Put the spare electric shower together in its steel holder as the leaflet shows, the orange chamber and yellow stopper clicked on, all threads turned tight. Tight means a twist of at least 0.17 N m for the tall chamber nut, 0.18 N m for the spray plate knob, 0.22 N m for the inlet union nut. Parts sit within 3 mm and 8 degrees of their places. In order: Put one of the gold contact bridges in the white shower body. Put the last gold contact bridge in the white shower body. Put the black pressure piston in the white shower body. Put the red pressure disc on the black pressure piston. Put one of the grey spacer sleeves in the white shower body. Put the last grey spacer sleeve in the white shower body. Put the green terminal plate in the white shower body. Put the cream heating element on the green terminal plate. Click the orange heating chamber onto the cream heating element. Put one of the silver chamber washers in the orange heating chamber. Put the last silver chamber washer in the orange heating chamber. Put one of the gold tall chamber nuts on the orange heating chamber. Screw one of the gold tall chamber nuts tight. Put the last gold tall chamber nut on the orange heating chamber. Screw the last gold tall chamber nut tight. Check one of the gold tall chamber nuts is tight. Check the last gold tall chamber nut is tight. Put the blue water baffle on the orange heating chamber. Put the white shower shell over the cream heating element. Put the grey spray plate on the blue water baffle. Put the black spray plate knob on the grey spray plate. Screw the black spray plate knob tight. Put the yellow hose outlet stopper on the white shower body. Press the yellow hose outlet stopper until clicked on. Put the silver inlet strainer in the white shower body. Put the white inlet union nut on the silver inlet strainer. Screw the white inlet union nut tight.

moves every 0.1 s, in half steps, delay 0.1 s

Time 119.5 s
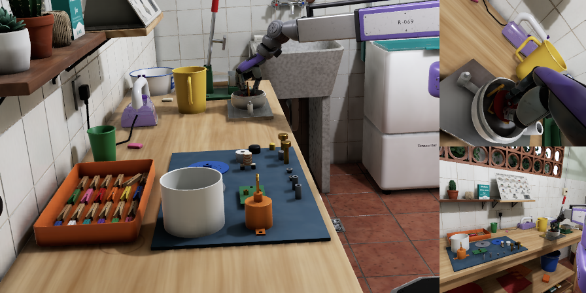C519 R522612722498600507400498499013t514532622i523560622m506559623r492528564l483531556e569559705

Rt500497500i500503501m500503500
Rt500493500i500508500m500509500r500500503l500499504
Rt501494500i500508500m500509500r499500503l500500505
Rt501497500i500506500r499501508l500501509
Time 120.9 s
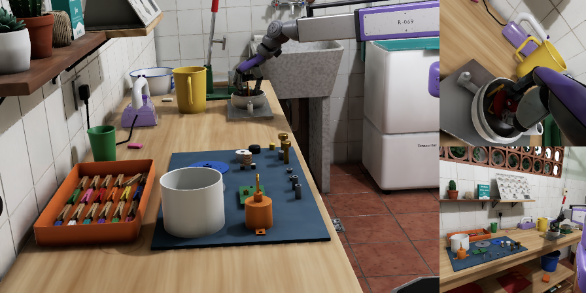C519 R522611722498600507400498499028t515526622i523569623m507569623r491531578l482532570e569559705

R504466462500492500500t500501500i500499500m500499500r499500500l500501501
R510468427500482500500t500502500i500499500r499500500
R513478397500476500500t501505499i500498500m499498500r500499498l501500499
R515486381500474500500t500499500i500501500m500500501r501500500l501500501
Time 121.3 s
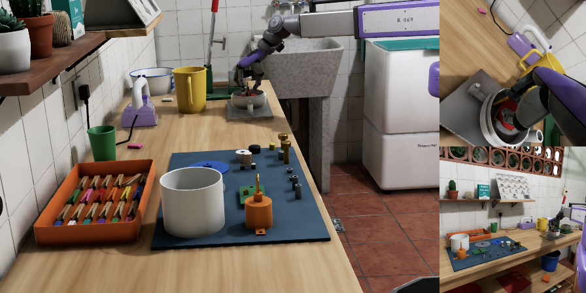C519 R523606709498600507401498489023t515529621i523567623m506568622r491531578l482532570e570554696

R515492377500472500500t500498501
R514496373500472500500i500501500
R514498375500472500500
R514500375500472500500
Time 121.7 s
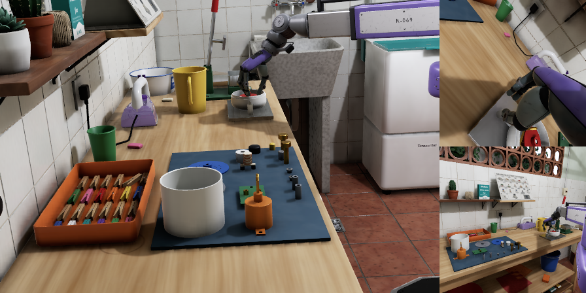C519 R525605685496600507404499471026t515527622i523568623m507568623r492532578l482532570e573553679

R516500375498470500500
R516500375498470500500
R516500375498472500500
R514500375500472500500
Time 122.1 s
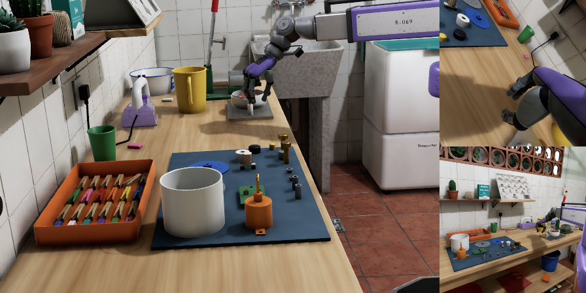C519 R527605664495600507411499455026t515527622i523568623m507568623r492532578l482532570e574553666

R513500377500472500500
R514500375500470500500
R515498377498472500500
R516500375498472500500
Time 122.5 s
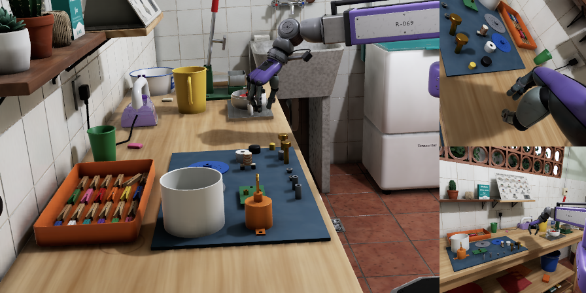C519 R530605640494600507421499439026t515527622i523568623m507568623r492532578l482532570e576553649

R514500375498472500500
R513500377498472500500
R513500377498472500500
R516500375500470500500
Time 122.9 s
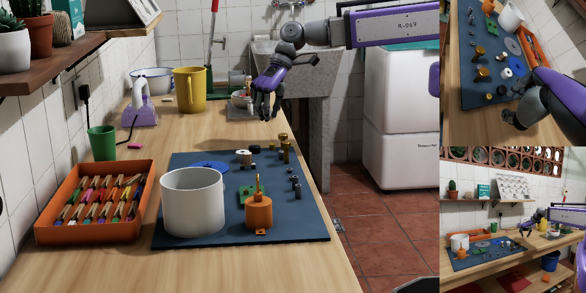C519 R532605615493600505433499425026t515527622i523568623m507568623r492532578l482532570e576553632

R515500379500470500500
R513500379498472500500
R513500377498472500500
R513500377498472500500
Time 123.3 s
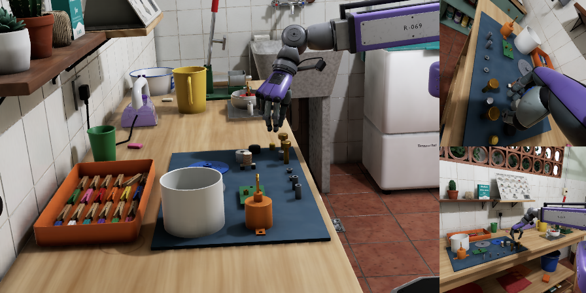C519 R535605588492600504451500413026t515527622i523568623m507568623r492532578l482532570e574553611

R513500377498472500500
R513500377498472500500
R513502379500472500500
R515506379500472500500
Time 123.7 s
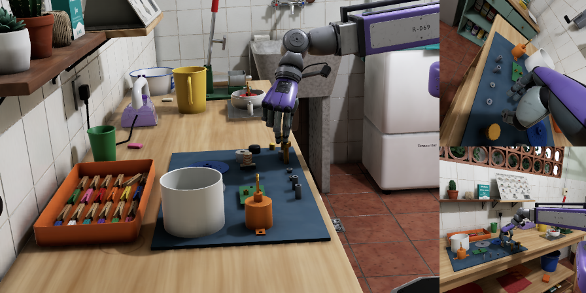C519 R537605567491600503467500406026t515527622i523568623m507568623r492532578l482532570e572553598

R513514381498472500500
R512522389498474500500
R510528413498480500500
R506532444498488500500
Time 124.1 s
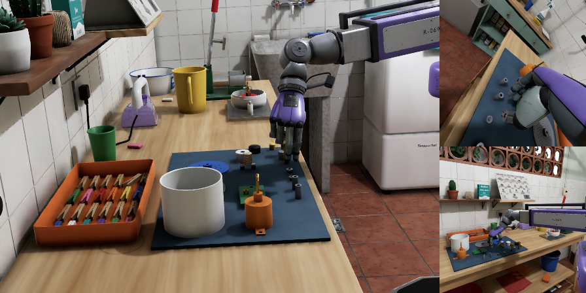C519 R539609542491600502486501401026t515527622i523568623m507568623r492532578l482532570e568556576

R503526474498494500500
R501514492
hold
hold
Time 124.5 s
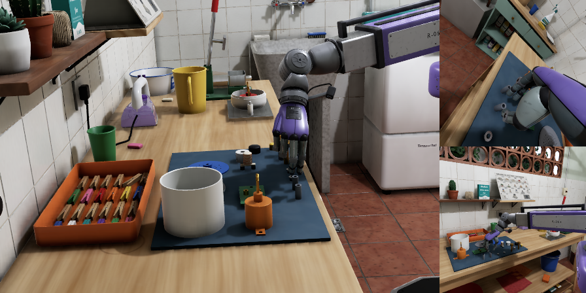C519 R540613538491600501488500401026t515527622i523568623m507568623r492532578l482532570e567559574

hold
hold
hold
R502498504
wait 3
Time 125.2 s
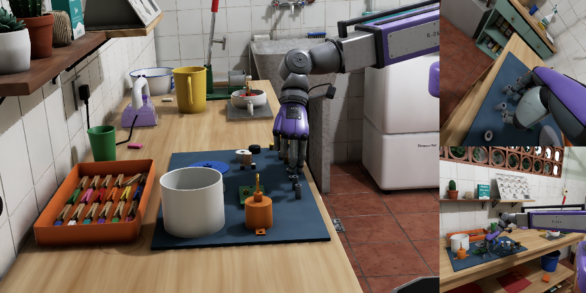C519 R540613539491600501488500401026t515527622i523568623m507568623r492532578l482532570e567559574

R500506502
R500512502
R500516502
R500516502
R500516502
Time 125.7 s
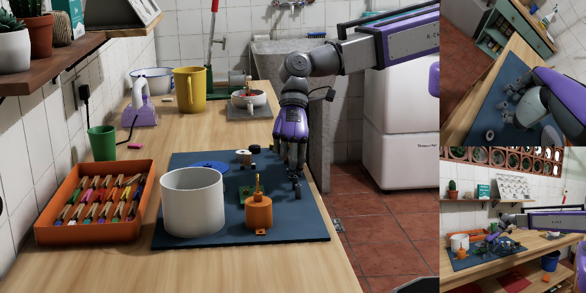C519 R539615539491600501488500401026t515527622i523568623m507568623r492532578l482532570e567562574

R500516502
R500516500
R500514500
hold
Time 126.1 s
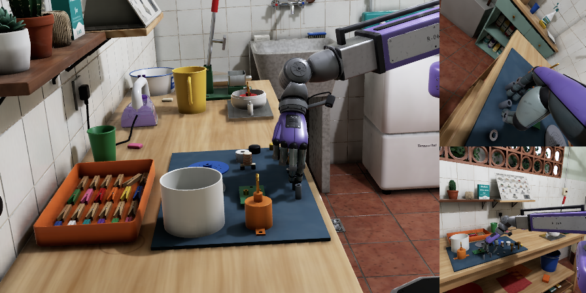C519 R539619539491600501488500401026t515527622i523568623m507568623r492532578l482532570e567564574

R502502502
hold
Rt500504500i500498501m500495500
Rt500506500i500497501m500494500
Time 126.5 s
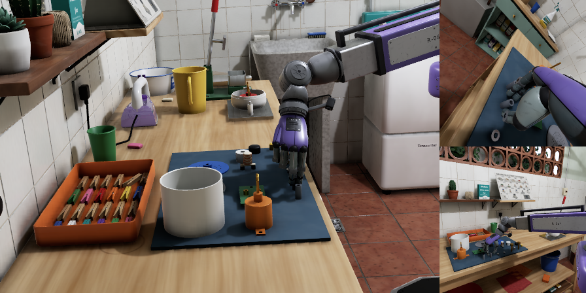C519 R539620539491600501488500401024t515528622i523567623m507567623r492532578l482532570e567565574

Ri500495500m500494500
Rt500505500i500493499m500494500
Rt500504500i500494499m500494500
Rt500504500i500495499m500494500
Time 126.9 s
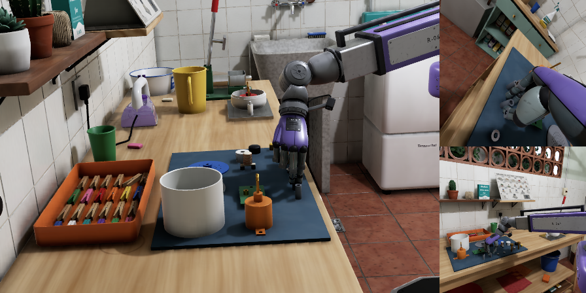C519 R539620539491600501488500401010t515534622i524560622m507559624r492532578l482532570e567565574

Rt500502500i500496499
Rt500499500i500496499m500499499
Ri500496499
Rt500507498i499500500m499495498r500500499
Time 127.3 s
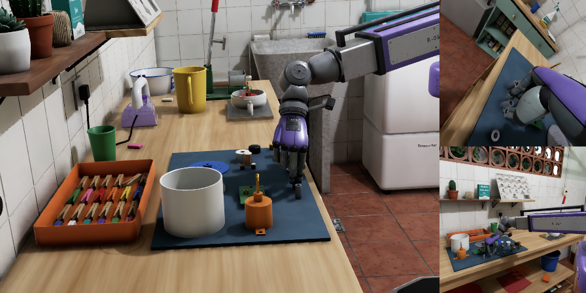C519 R539620539491600501488500401009t515533623i524556621m507558623r492532578l482532570e567565574

Rt501512496i499500500m499493498r500499496l501500497
Rt501509497i500501500m500495499l501499496
Ri500497499m500495498r500499496
Rt500507498r500499496l501499496
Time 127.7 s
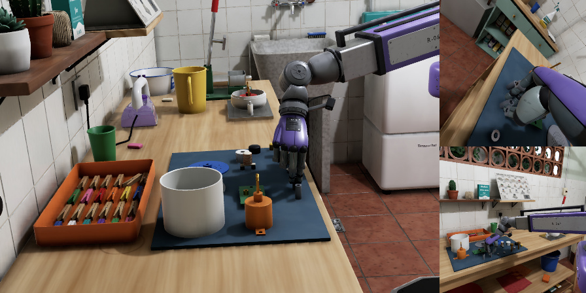C519 R539620539491600501488500401006t516536622i524558622m507557624r492531575l483531567e567565574

Ri499496499r500499496l501499496
Rr500499496l501500496
Rt500508497r500499496l501500497
R500496502t500509497r500499496l501500497
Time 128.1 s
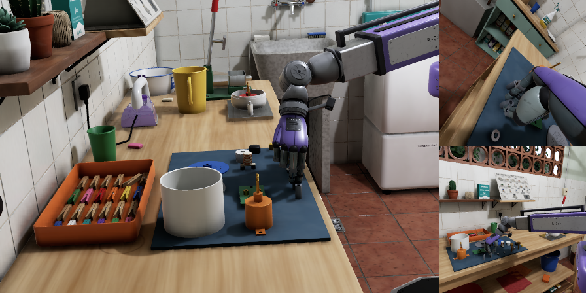C519 R539620539491600501488500401006t515536622i523557622m507556623r492529571l483530562e567565574

R500480502m499494498r500499496l501500497
R502460504r500499496
R500440522500504500500r500500496l500501498
R497430546500508500500
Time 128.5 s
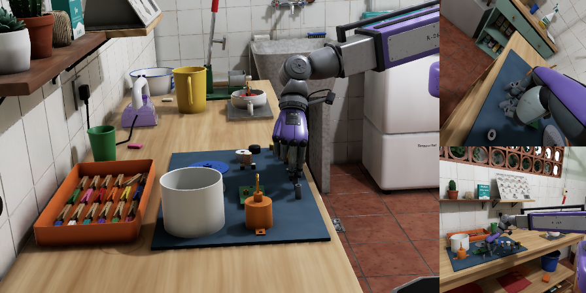C519 R539613540491600501487500401005t515536622i523557622m506556624r492528566l483531558e567559575

R492436576500512500500
R489448599500516500500t501510496i499495499m500494497r499500497
R488464613500520500500
R489476618500522500500l501500500
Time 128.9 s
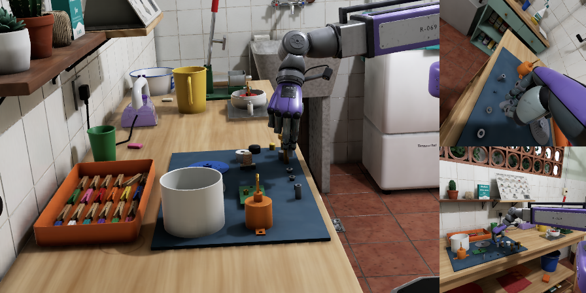C519 R538603558491600502477500403005t515536622i523557622m506555624r492529564l483531557e569551589

R489484620500522500500
R487490619500520500500
R487492619502520500500
R487492619502520500500
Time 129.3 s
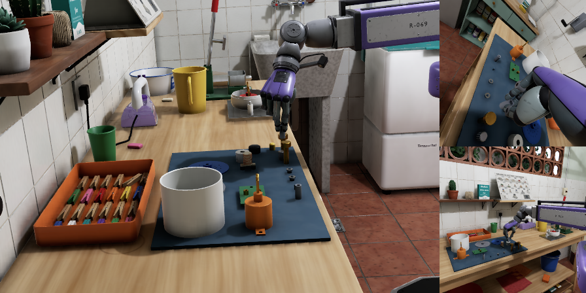C519 R536600578491600502465499406005t515536622i523557622m506555623r492529564l483531557e571549603

R489492622502522500500
R487492619502520500500
R487492619502520500500
R487492621502520500500
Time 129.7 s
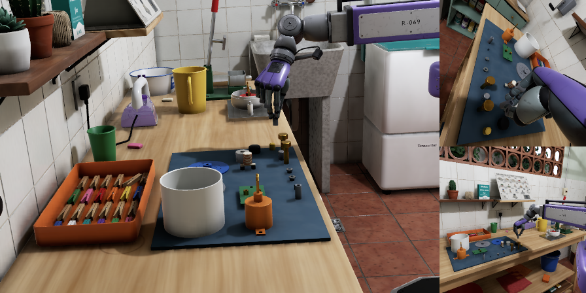C519 R534599602491600503453499412005t515536622i523557622m506555623r492529564l483531557e573548620

R487492621502522500500
R487492619502522498500
R487492619500522498500
R487492619500520500500
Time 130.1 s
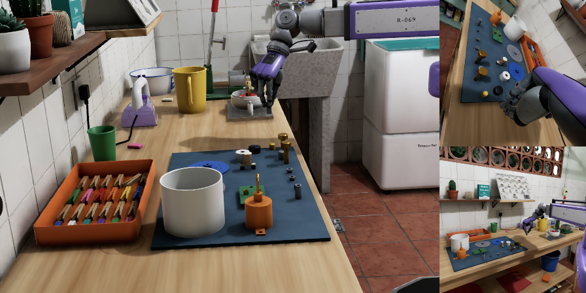C519 R531597628493600504439499421005t515536622i523557622m506555623r492529564l483531557e573546642

R487492619502520500500
R487490619502522500500
R487490619502522500500
R487490621502522500500
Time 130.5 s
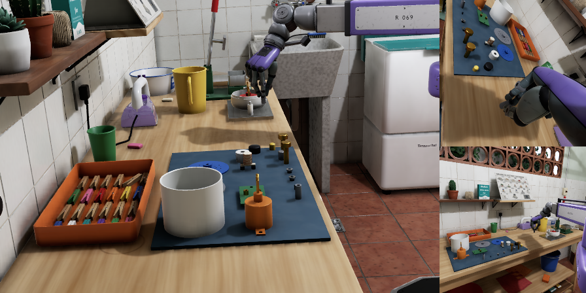C519 R529595652493600505428499430005t515536622i523557622m506555623r492529564l483531557e572545660

R487492621502520500500
R487492619502520500500
R487492617502520500500
R489492618502522500500
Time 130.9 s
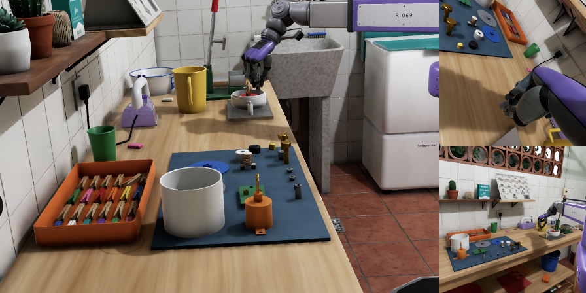C519 R527593675494600506419499441005t515536622i523557622m506555623r492529564l483531557e571544678

R489492620502522500500
R487490619502522500500
R487490617502522500500
R487492617502522500500t500510497i499495499m500495498
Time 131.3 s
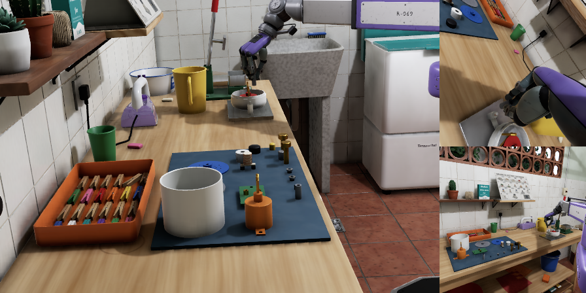C519 R525592699495600507412499453005t515536622i523557622m506555623r492529564l483531557e569542696

R487494617502520500500
R487498617502520500500
R488504611502520502500
R489512597500518502500
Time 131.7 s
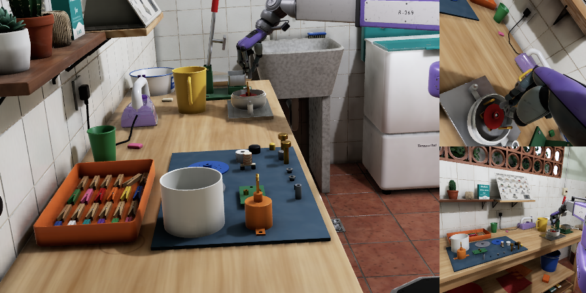C519 R523592720496600508407499464005t514536622i523556621m506556624r492529564l483531557e568542709

R493518568502512500500
R496522538502508500500
R498516514
Rt501507497i500498499m500496498
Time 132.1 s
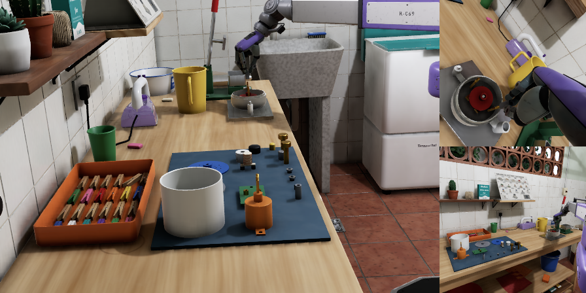C519 R522596733496600508404499472005t514536622i523556621m506556624r492529564l483531557e567546721

Rr500501499l501500502
hold
Rr500501500
hold
